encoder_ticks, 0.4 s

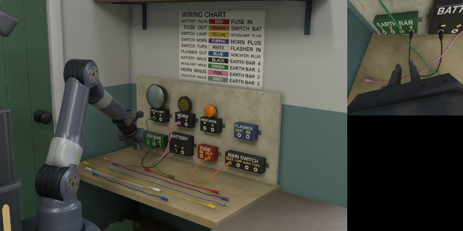R joints -17 30 92 7 16 -9, 606 176 863, 63 23 -75, 35 -94 1, 22. Torso joints 350. Base. Camera -749 -1180 1432, 74 63 -22, 65 -76 0
1853,2390,3096,2125,2232,1945,22,350,0,0,2048

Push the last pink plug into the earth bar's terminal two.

1893,2325,3180,2530,2309,1380,22,350,0,0,2048
